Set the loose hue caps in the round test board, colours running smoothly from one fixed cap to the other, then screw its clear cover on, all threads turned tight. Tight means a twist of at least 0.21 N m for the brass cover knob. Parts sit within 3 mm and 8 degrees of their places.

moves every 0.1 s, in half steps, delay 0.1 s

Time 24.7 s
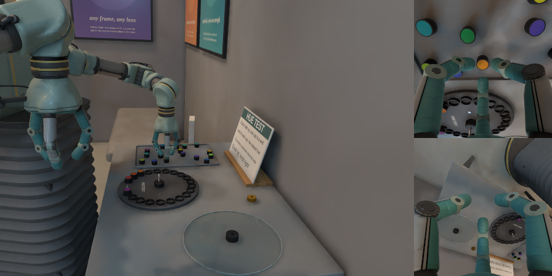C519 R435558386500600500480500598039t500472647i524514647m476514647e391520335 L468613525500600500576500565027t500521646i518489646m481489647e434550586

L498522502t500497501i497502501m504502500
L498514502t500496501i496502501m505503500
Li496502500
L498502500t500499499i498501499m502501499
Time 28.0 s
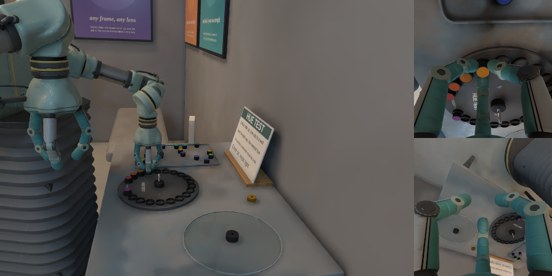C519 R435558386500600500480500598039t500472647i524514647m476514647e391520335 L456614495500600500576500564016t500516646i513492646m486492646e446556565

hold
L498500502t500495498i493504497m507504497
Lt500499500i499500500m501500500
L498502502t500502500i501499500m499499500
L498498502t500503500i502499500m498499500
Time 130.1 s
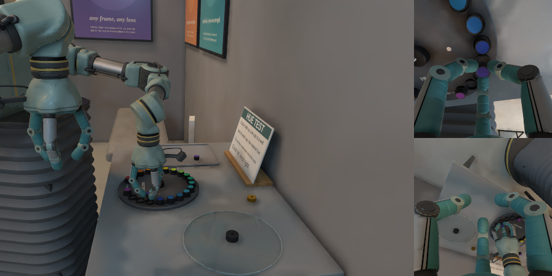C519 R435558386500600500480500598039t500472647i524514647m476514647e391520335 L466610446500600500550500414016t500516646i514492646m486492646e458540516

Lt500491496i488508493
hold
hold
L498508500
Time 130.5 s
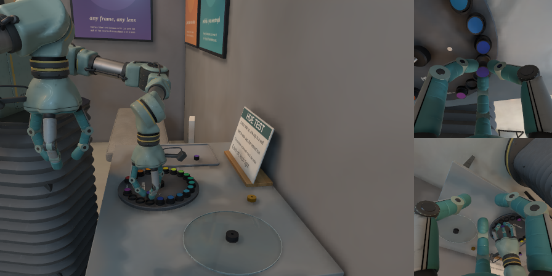C519 R435558386500600500480500598039t500472647i524514647m476514647e391520335 L466610447500600500550500414016t500516646i514492646m486492646e458540516

L498516500
L496520501
L498516500
L498510502
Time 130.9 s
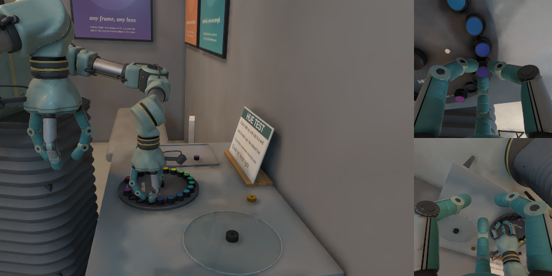C519 R435558386500600500480500598039t500472647i524514647m476514647e391520335 L466613446500600500550500414016t500516646i514492646m486492646e457542516

hold
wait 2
L498498500t500493497i491506495m509505495
L498500500t500498499i497502499m503502499
Lt500501500i501500500m499500500
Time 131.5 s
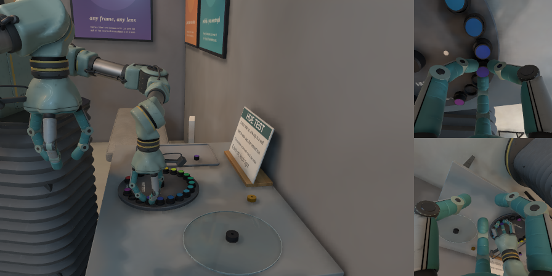C519 R435558386500600500480500598039t500472647i524514647m476514647e391520335 L466614447500600500550500414016t500516646i514492646m486492646e457542515

L498496502t500502500i502499500m498499500
L496480503t500503500i502498500m497498500
L499462508m497498500
L506444525500502500500i501499500
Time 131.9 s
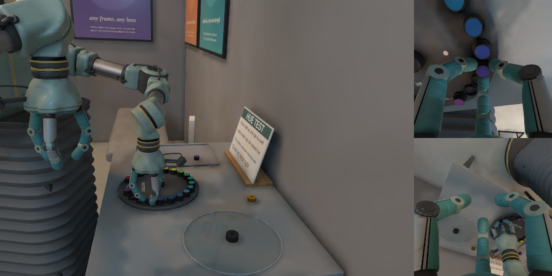C519 R435558386500600500480500598039t500472647i524514647m476514647e391520335 L466613447500600500550500414021t500519646i517491646m484491646e458541516

L515436550t500502500i501499500m498499500
L526442583i502499500
L537454609500504500500
L542470627m499499500
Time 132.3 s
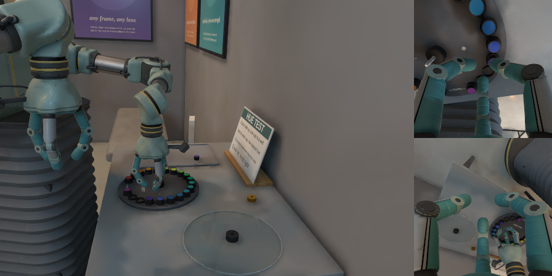C519 R435558386500600500480500598039t500472647i524514647m476514647e391520335 L469603456501600500550500413025t500521646i518490646m482490646e459534527

L545484632500506500500m499499501
L545494634500506502500
L545498634500506502500e480498607
L545498634500506500500
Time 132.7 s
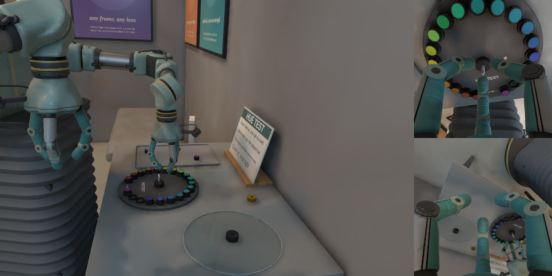C519 R435558386500600500480500598039t500472647i524514647m476514647e391520335 L477601478500600500547500412027t500521646i519489646m481489647e457531547

L543498635500506500500
L546498636500506500500
L546496636500506500500
L545498634
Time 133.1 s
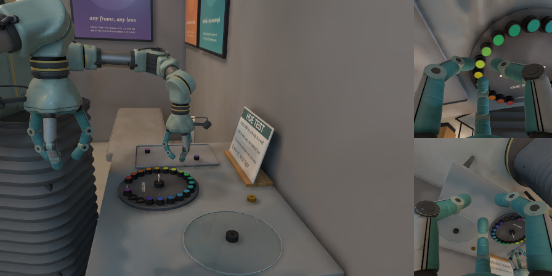C519 R435558386500600500480500598039t500472647i524514647m476514647e391520335 L485601501500600500543500410027t500521646i519489646m481489647e452529564

L545502632500506500500
L542514625
L538524613502506498500
L530538590
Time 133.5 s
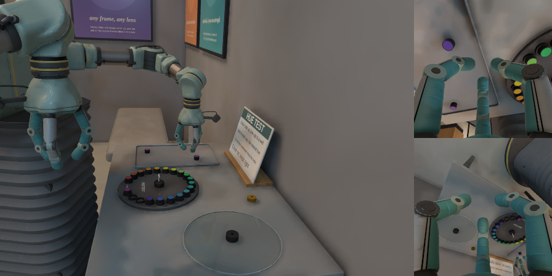C519 R435558386500600500480500598039t500472647i524514647m476514647e391520335 L493602523500600499541500409027t500521646i519489646m481489647e446529575

L520544568502504500500
L511540541500504500500
L506530521
hold
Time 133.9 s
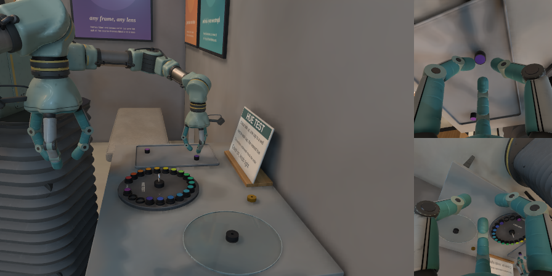C519 R435558386500600500480500598039t500472647i524514647m476514647e391520335 L497609534500600500538500408027t500521646i519489646m481489647e444533578

hold
hold
L498498498
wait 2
L498498500
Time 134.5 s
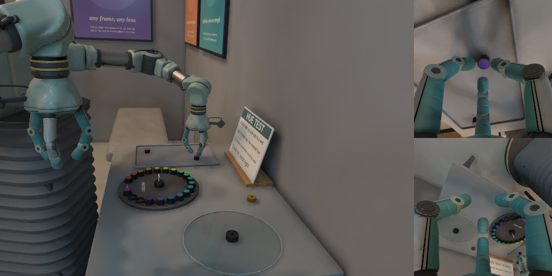C519 R435558386500600500480500598039t500472647i524514647m476514647e391520335 L497611534500600500538500407027t500521646i519489646m481489647e444533578

hold
L498498500
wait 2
L498510498500508500500
L498522498500514500500
L498528500500514500500
L498524500t500497501i497501501m504503500
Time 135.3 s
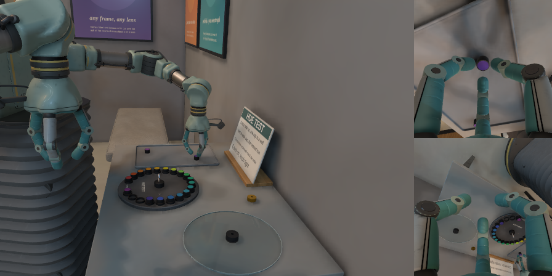C519 R435558386500600500480500598039t500472647i524514647m476514647e391520335 L497614534500600500533500406027t500521646i519489646m481489647e445535577

L498514502t500496501i496502501m505503500
L498506500t500496500i496502500
hold
L498496500t500495498i494503497m506503497
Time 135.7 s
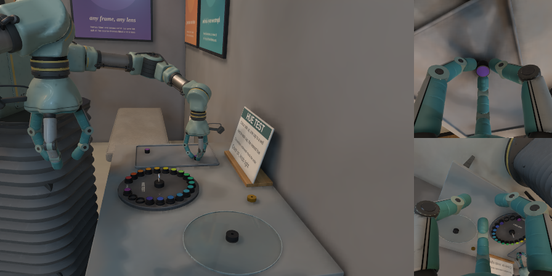C519 R435558386500600500480500598039t500472647i524514647m476514647e391520335 L497616534500600500531500405020t500518647i516491647m485491647e445536577

L498482500t500491496i489506494m511506494
L496466499t500488495i486508492m514508492
L492444487i487508493
L482430469t500490495
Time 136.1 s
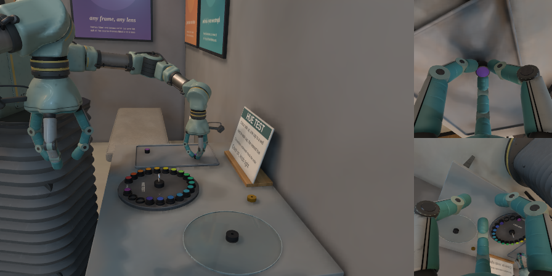C519 R435558386500600500480500598039t500472647i524514647m476514647e391520335 L497613533500600500531500405016t500516646i514491646m487492646e445534577

L471428440
L459434416
L452452397
L446468388
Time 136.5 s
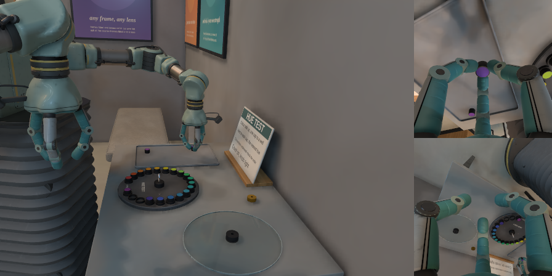C519 R435558386500600500480500598039t500472647i524514647m476514647e391520335 L492602523500600500531500405016t500516646i514491646m487492646e447528574

L445484384
L445492382
L445496382
L443498382
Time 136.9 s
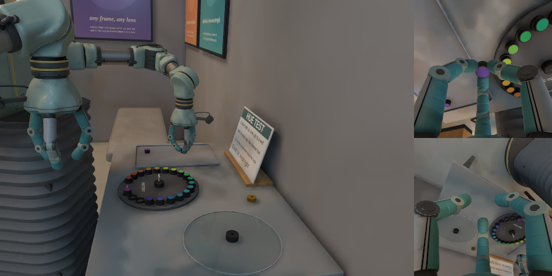C519 R435558386500600500480500598039t500472647i524514647m476514647e391520335 L483599503500600500531500405016t500516646i514491646m487492646e452528563

L443498384
L443498384
L445498384
L445498382
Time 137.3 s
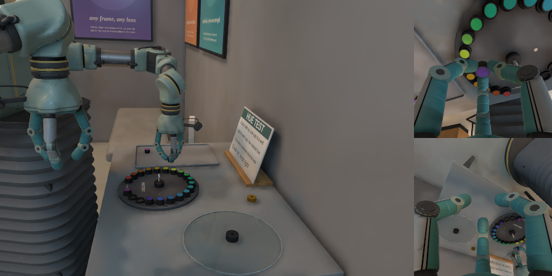C519 R435558386500600500480500598039t500472647i524514647m476514647e391520335 L474599483500600500531500405016t500516646i514491646m487492646e457529548

L445500382
L446504386
L449516393
L453528405e498536405
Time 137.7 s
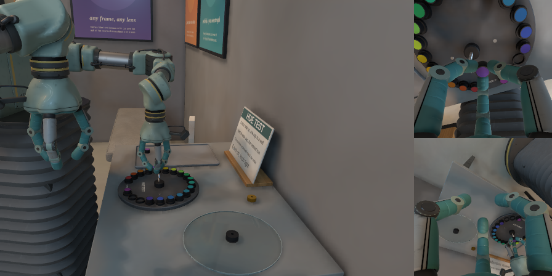C519 R435558386500600500480500598039t500472647i524514647m476514647e391520335 L465600462500600500531500405016t500516646i514491646m487492646e459531529

L463540427e495540422
L473544448e492544444
L485538470
L491528485
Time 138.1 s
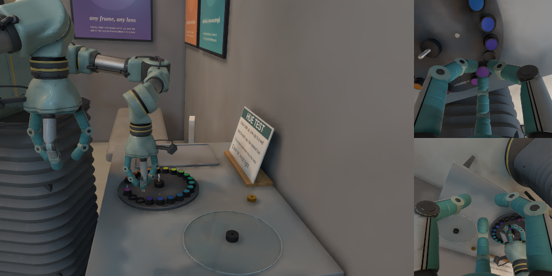C519 R435558386500600500480500598039t500472647i524514647m476514647e391520335 L459607450500600500531500405016t500516646i514491646m487492646e458538519

L497516496
L496506501
hold
hold
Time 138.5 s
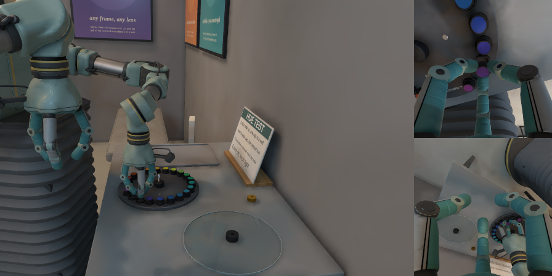C519 R435558386500600500480500598039t500472647i524514647m476514647e391520335 L458610448500600500531500405016t500516646i514491646m487492646e458540518

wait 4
L499496504
hold
hold
hold
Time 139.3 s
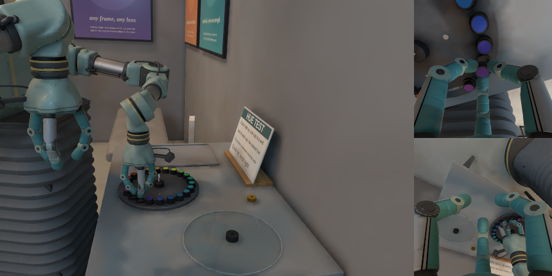C519 R435558386500600500480500598039t500472647i524514647m476514647e391520335 L458610449500600500531500405016t500516646i514491646m487492646e458539518

L500508500
L500516500
L498522500
L498516500
L498510502
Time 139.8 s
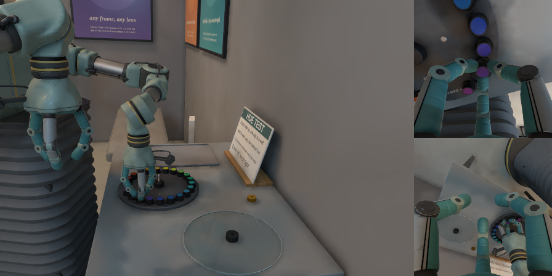C519 R435558386500600500480500598039t500472647i524514647m476514647e391520335 L459613448500600500531500405016t500516646i514491646m487492646e458541518

hold
L498500502
hold
hold
Lt500495498i494504497m507504497
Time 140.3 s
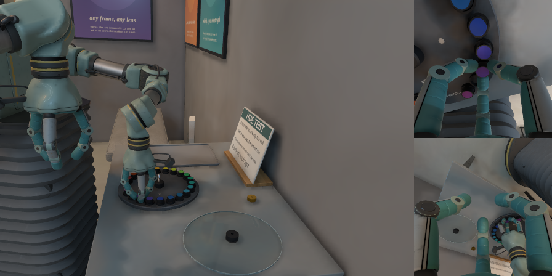C519 R435558386500600500480500598039t500472647i524514647m476514647e391520335 L459614448500600500531500405016t500516646i514491646m487492646e458542518

L498500502t500499500i499500500m501500500
Lt500502500i501499500m499499500
L498496502t500503500i502499500m498499500
L498482502t500503500i503499500m497498500
L497466507t500502500
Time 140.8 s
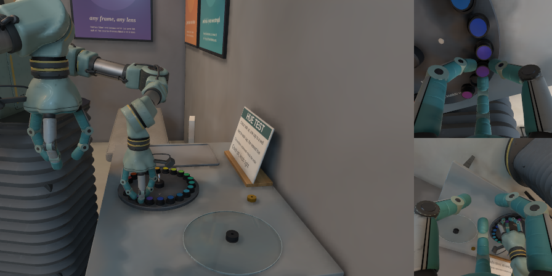C519 R435558386500600500480500598039t500472647i524514647m476514647e391520335 L459614448500600500531500405021t500519646i516490646m485491646e458542518

L494446523t500502500m497498500
L492438548
L490440581t500502500m498499500
L486452606i501499500
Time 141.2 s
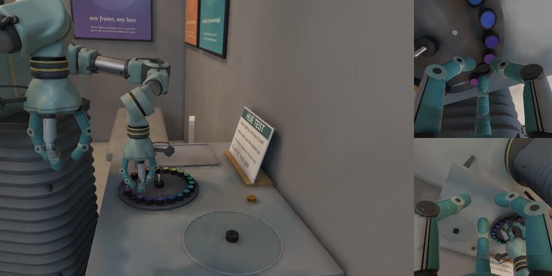C519 R435558386500600500480500598039t500472647i524514647m476514647e391520335 L458605455500600500531500405026t500521646i518490646m482489646e459535525

L483470625
L482484631
L481494635
L480496633
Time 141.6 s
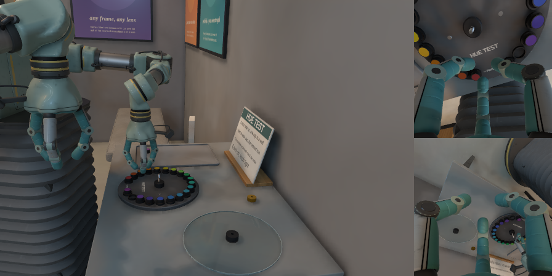C519 R435558386500600500480500598039t500472647i524514647m476514647e391520335 L455601476500600499531499405027t500522646i519489646m481489646e457532546

L480496633
L480498633
L481498635
L481498635
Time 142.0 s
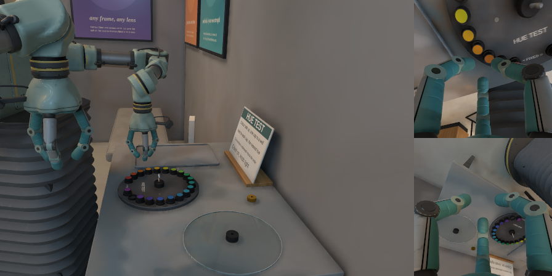C519 R435558386500600500480500598039t500472647i524514647m476514647e391520335 L452601499500600499531499405027t500522646i519489646m481489646e450530569

L480498633
L480500633
L482500633
L482504631
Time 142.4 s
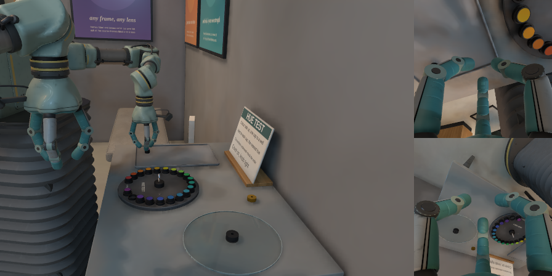C519 R435558386500600500480500598039t500472647i524514647m476514647e391520335 L450601522500600499531499405027t500522646i519489646m481489646e435528590

L483514623
L483526611
L487538588
L491542564
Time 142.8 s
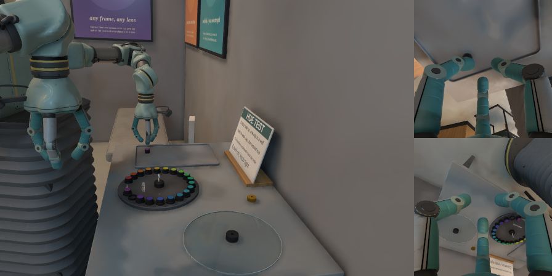C519 R435558387500600500480500598039t500472647i524514647m476514647e391520335 L447605542500600499531499405028t500522646i519489646m481489646e419529604

L494538538
L495528519
L497516507
L498506502
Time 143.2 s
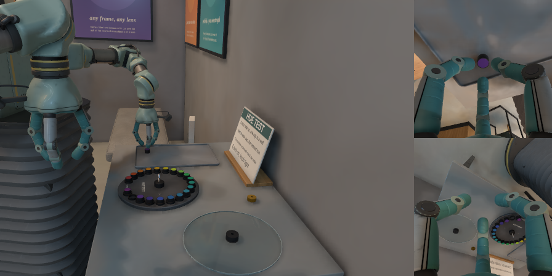C519 R435558387500600500480500598039t500472647i524514647m476514647e391520335 L446611547500600500531500405028t500522646i519489646m481489646e415531606

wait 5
L498498498
L499498496
hold
hold
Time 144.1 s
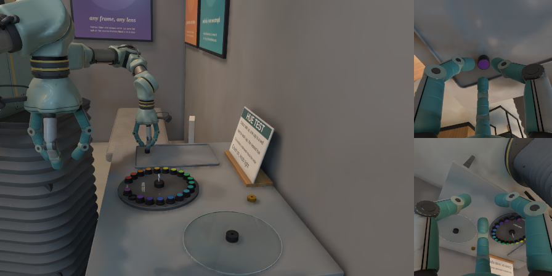C519 R435558387500600500480500598039t500472647i524514647m476514647e391520335 L447611546500600500531500405028t500522646i519489646m481489646e416532606

L498498500
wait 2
L496510501
L496522501
L496528501
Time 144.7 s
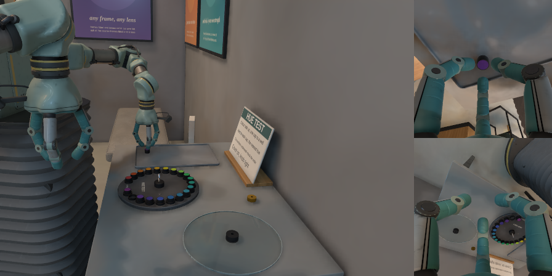C519 R435558387500600500480500598039t500472647i524514647m476514647e391520335 L446612546500600500531500405028t500522646i519489646m481489646e416532606

L498524500t500496500i497502500m503502500
L498514500t500495500i496503500m504502500
L500506500
L498502500t500496500i496503500m504502500
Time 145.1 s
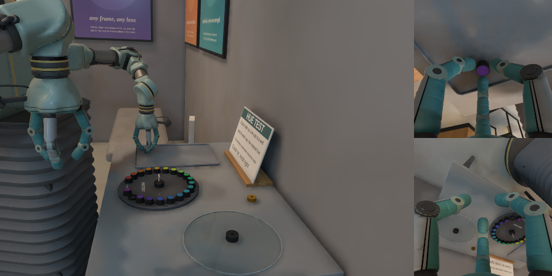C519 R435558387500600500480500598039t500472647i524514647m476514647e391520335 L446616546500600500531500405021t500518646i516491647m484490646e416534605

L498498500t500498499i497502499m502502499
L498482500t500494497i492504496m507504496
L499466494t500491495i488507493m512507493
L500450474t500490495i487507492m513507493
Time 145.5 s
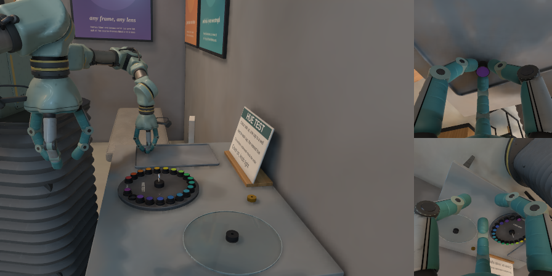C519 R435558387500600500480500598039t500472647i524514647m476514647e391520335 L446615546500600500531500405017t500516646i514492646m486492646e416533606

L503446445i488507493m512507494
L505454410
L507466385
L506482369m512506494
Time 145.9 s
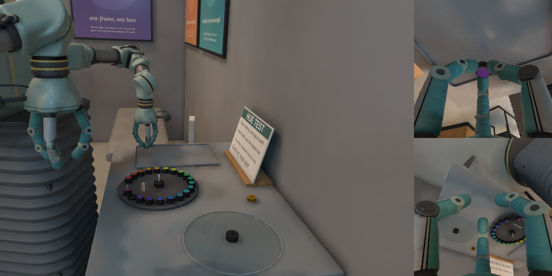C519 R435558387500600500480500598039t500472647i524514647m476514647e391520335 L447607536500600500531500405016t500516646i514492646m486492646e426531598

L505490363
L507496363
L507496363
L507498363
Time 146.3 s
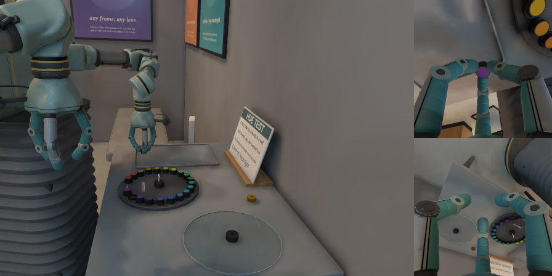C519 R435558386500600500480500598039t500472647i524514647m476514647e391520335 L449606513500600500531500405016t500516645i514492646m486492646e444534579

L507498363
L507498363
L507498365
L505498365
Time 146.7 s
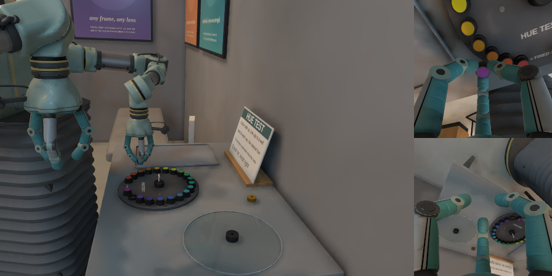C519 R435558386500600500480500598039t500472647i524514647m476514647e391520335 L450606489500600500531500405016t500516645i514492646m486492646e455537555

L505498365
L506498371
L506502381
L505508402
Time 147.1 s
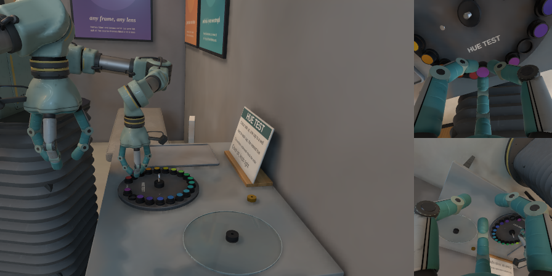C519 R435558386500600500480500598039t500472647i524514647m476514647e391520335 L451606466500600500531500405016t500516645i514492646m486492646e459538533

L503514422
L502518451
L500518474
L498512490
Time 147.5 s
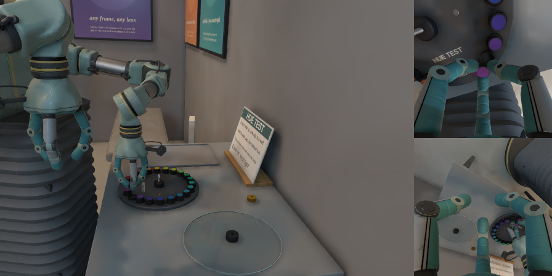C519 R435558386500600500480500598039t500472647i524514647m476514647e391520335 L452609453500600500531500405016t500516645i514492646m486492646e458540522

hold
L498500500
hold
hold
hold
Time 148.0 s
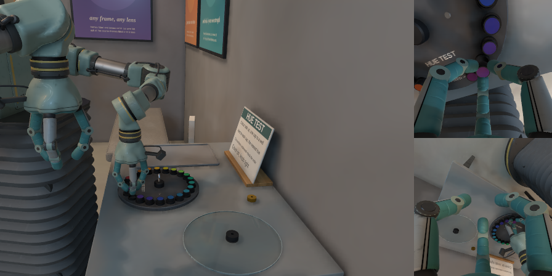C519 R435558386500600500480500598039t500472647i524514647m476514647e391520335 L452610452500600500531500405016t500516645i514492646m486492646e458541522

hold
L499498504
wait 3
L498506502i489508494
L498514502
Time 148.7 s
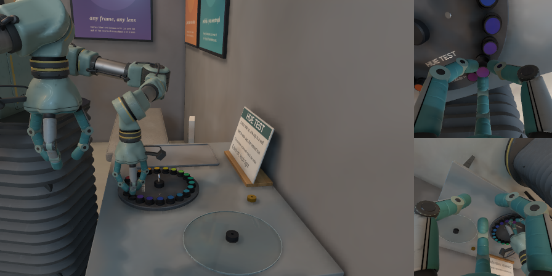C519 R435558386500600500480500598039t500472647i524514647m476514647e391520335 L452610452500600500531500405016t500516645i514492646m486492646e458541522

L498520502
L498516500
L498510500
hold
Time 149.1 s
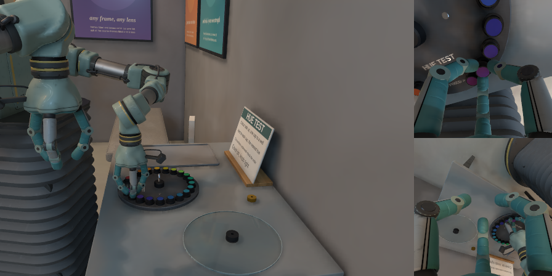C519 R435558386500600500480500598039t500472647i524514647m476514647e391520335 L452614452500600500531500405016t500516646i514492646m486492646e458543522

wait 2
L498498502t500494497i491505495m509505495
L498500502t500498499i497502499m503502499
Lt500501500i501500500m499500500
L498496502t500502500i502499500m498499500
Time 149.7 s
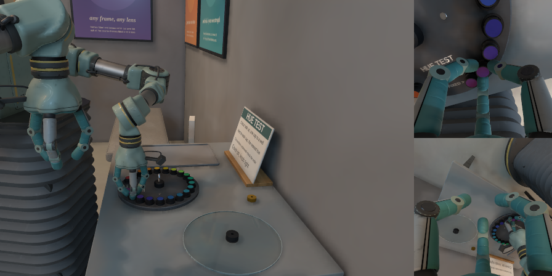C519 R435558386500600500480500598039t500472647i524514647m476514647e391520335 L452614452500600500531500405017t500516646i515492646m486492646e458544522

L498484502t500503500i503498500m497498500
L498466502500502500500t500499500i500500499m500500499
L501444504500508500500t500504500i504498500m496498500
L503426506500514500500t500508500i507496500m493496500
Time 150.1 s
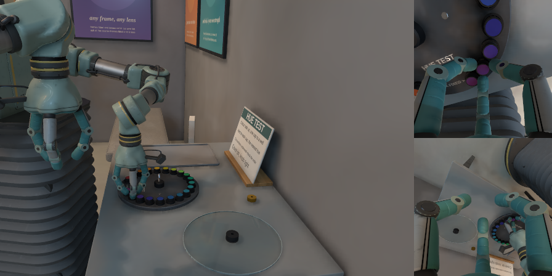C519 R435558386500600500480500598039t500472647i524514647m476514647e391520335 L452611452500600500531500405021t500518646i517491646m484491646e458540522

L506414513500522500500m493496501
L512412520500528500500t500506501i505496501m494497501
L515424528500532500500
L518442531500532500500
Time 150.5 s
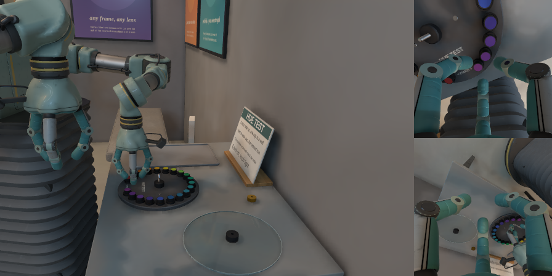C519 R435558386500600500480500598039t500472647i524514647m476514647e391520335 L454598454500600500518500402037t500527646i523487646m477487646e459529525

L517466529500528500500t500501500
L514484524500524500500
L509494515
L503496508500508500500
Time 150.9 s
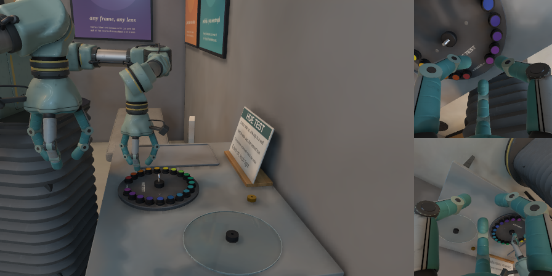C519 R435558386500600500480500598039t500472647i524514647m476514647e391520335 L457592459500600500502500400039t500528647i524486647m476487646e459525529

hold
hold
hold
B500500502
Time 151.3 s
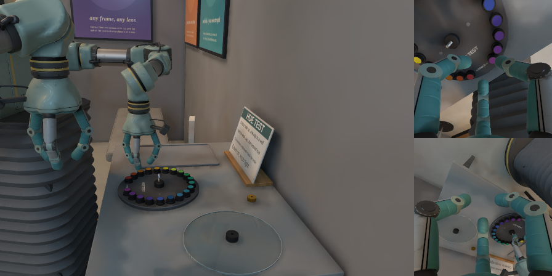C519 R435558386500600500480500598039t500472647i524514647m476514647e391520335 L457592459500600500500500400039t500528647i524486647m476487646e459524529

B500498509
B500496519
B499494530
B499493540
